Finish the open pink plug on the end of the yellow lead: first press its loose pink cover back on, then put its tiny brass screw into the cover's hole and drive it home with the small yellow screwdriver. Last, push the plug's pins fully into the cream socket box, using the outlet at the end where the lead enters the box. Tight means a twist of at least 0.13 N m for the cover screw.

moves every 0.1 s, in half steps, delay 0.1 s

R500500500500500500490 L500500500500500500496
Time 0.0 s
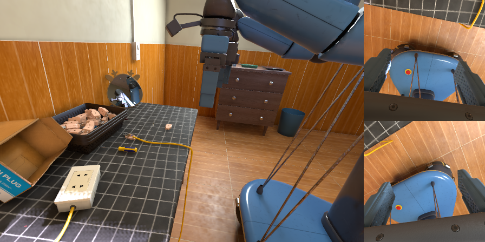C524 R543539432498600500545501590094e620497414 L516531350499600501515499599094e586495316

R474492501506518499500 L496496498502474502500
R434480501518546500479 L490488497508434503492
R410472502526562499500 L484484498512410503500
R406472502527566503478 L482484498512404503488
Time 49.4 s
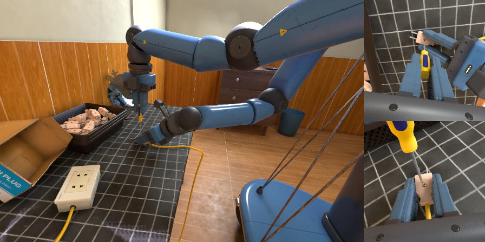C524 R467588396428557538546499589026e584544401 L467560396500600500597500475015e534501353

L500516500500484500500
L500512500500544500500
L500510500500594500500
L500510500500616500500
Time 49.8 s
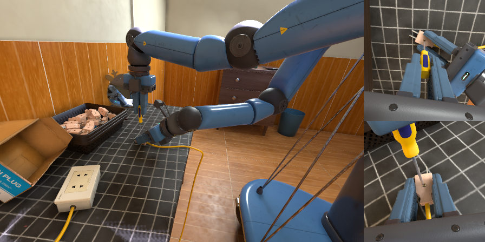C524 R467588396428557538546499589026e583544401 L467561396500600499596500471015e534501353

L500510500500620500500
L500510500500620500500
L500510500502620500500
L500510500502622500500
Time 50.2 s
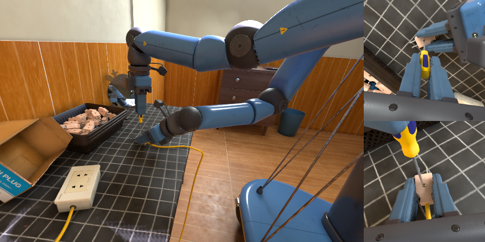C524 R467588396428557538546499589026e583544401 L467561396500600499537499407015e534501353

L500510500500620500500
L500510500500622502500
L500510500500620502500
L498510500500620500500
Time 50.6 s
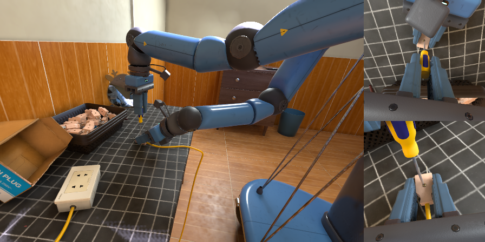C524 R467588396428557538546499589026e583544401 L467561396500600500450500413015e534501353

L498510500500620500500
L500510500502620500500
L500510500502620500500
L500510502500622500500
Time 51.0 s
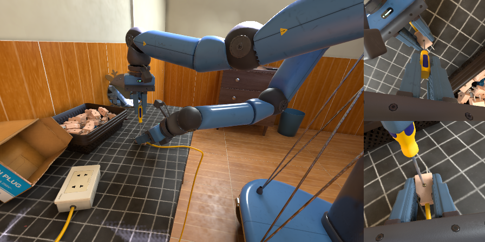C524 R467588396428557538546499589026e583544401 L467561396500600500401500484015e534501353

L500510502500622500500
L500510502502622500500
L500510500502620500500
L502510500500620500500
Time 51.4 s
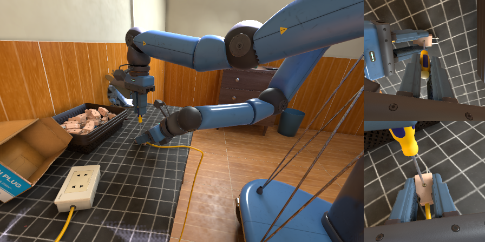C524 R467588396428557538546499589026e583544401 L467561396500600500426500568015e534501353

L502510500500622500500
L502510500500622500500
L502510500500612498500
L502510500500570498500
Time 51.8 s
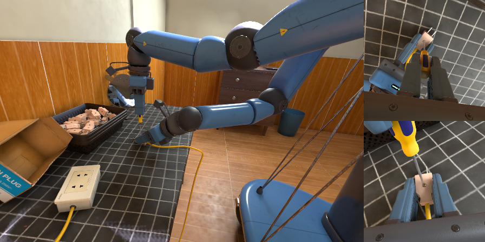C524 R467588396428557538546499589026e583544401 L467561396499600500507500600015e534501353

L502510500500526500500
hold
hold
L502500500
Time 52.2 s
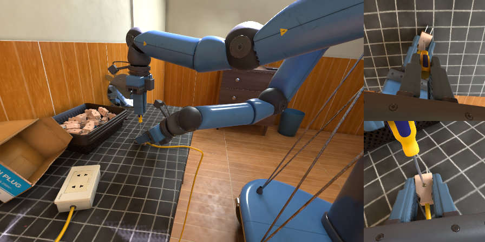C524 R467588396428557538546499589026e583544401 L467561396499600500527500596015e534501353

L502492500500492498500
L502490500500452500500
L502494498500408500500
L500500500500386500500
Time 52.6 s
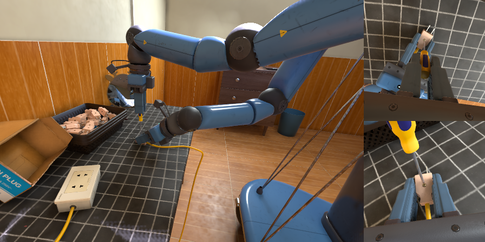C524 R467588396428557538546499589026e584544401 L468560396500600500502500600015e535502353

L498498500500382500500
L500498500500382500500
L502500500502382500500
L500500500502382500500
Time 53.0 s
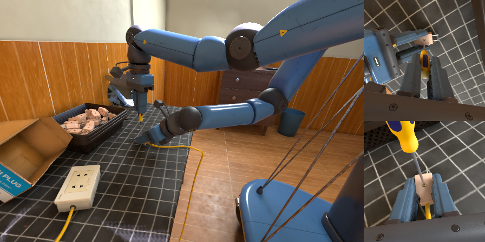C524 R467588396428557538546499589026e584544401 L467560396500600500423500564015e534502353

L500500500500382500500
L500498500500382500500
L500500500500382500500
L500500500500382498500
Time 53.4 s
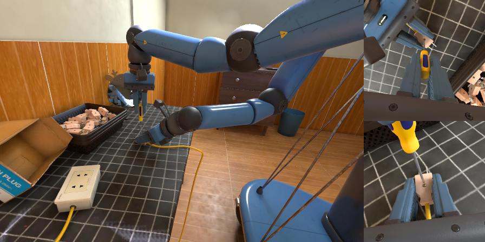C524 R467588396428557538546499589026e584544401 L467560396499600500402500480015e535502352

L500500500502382500500
L500500500500382500500
L502500500500382500500
L500498500500380500500
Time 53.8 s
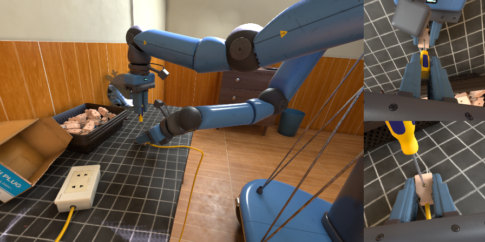C524 R467588396428557538546499589026e584544401 L467560396500600500465500406015e535502353

L500502500500380500500
L498498500502382500500
L500500500502382500500
L500500500500382500500
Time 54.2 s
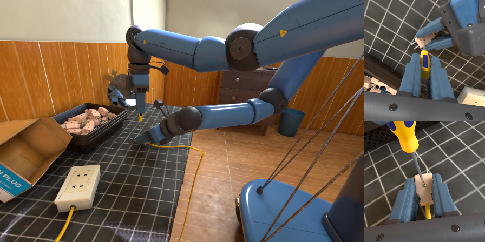C524 R467588396428557538546499589026e584544401 L467560396500600500542500409015e535502352

L500500500500382500500
L500500500500382500500
L500500500500390500500
L500502500500432500500
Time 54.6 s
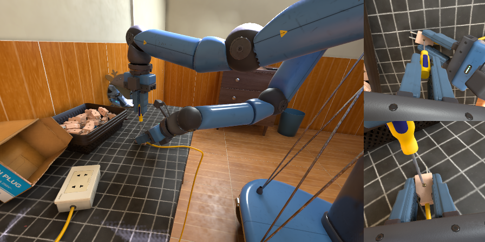C524 R467588396428557538546499589026e584544401 L467560396500600500597500475015e535502352

L500506500500476500500
L500506500
hold
hold
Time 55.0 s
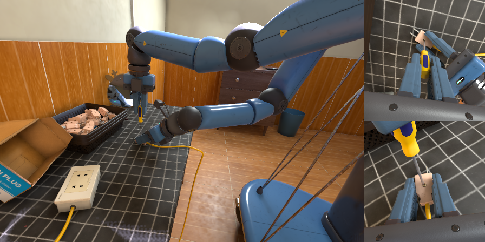C524 R467588396428557538546499589026e584544401 L467561396500600500600500495015e534502353

hold
L500500502
L500506502
L500510500500508500500
L500508500500550500500
L500508500500594500500
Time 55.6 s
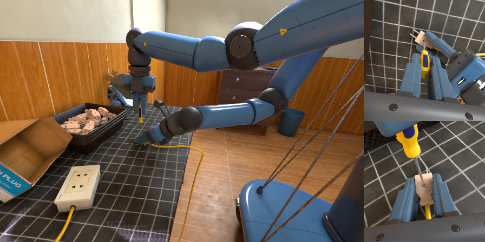C524 R467588396428557538546499589026e584544401 L467561396500600500599500488015e534501353

L500508500500614500500
L500508500500620500500
L500508500500620500500
L500508500500620500500
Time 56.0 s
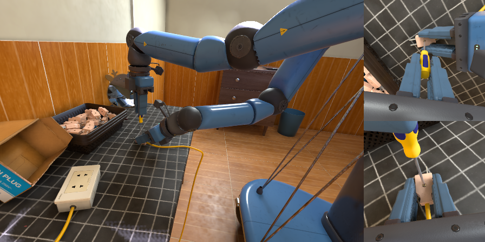C524 R467588396428557538546499589026e583544401 L467561396500600500557500418015e534501353

L500508500500620500500
L500508500500620500500
L500508500500620500500
L500508500502620500500
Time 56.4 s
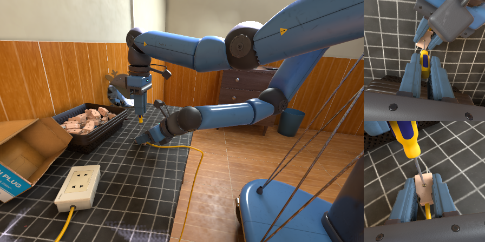C524 R467588396428557538546499589026e583544401 L467561396500600499471499404015e534501353

L500508500502620500500
L500508500502620500500
L500508500500620500500
L500508500500620500500
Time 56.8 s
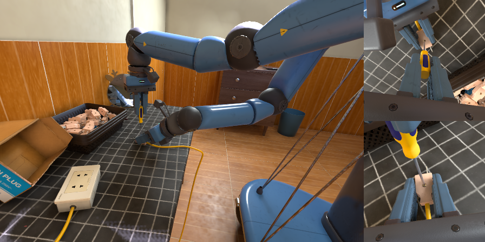C524 R467588396428557538546499589026e583544401 L467561396500600500407500463015e534501353

L500508500500620500500
L500508500502620500500
L500508500502620500500
L500508502500620500500
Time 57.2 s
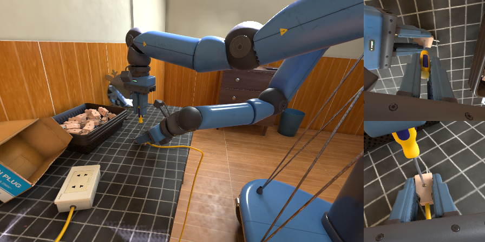C524 R467588396428557538546499589026e583544401 L467561396500600500413500550015e534501353

L500508502500620500500
L500508502500620500500
L502508500502620500500
L502508500502612500500
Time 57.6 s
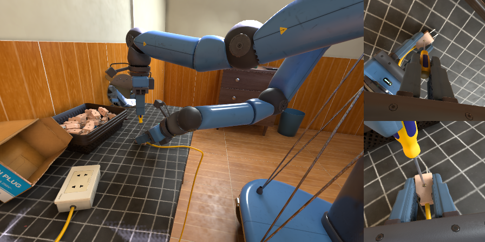C524 R467588396428557538546499589026e583544401 L467561396500600499485501599015e534501353

L500508500500570500500
L500508500500526498500
hold
hold
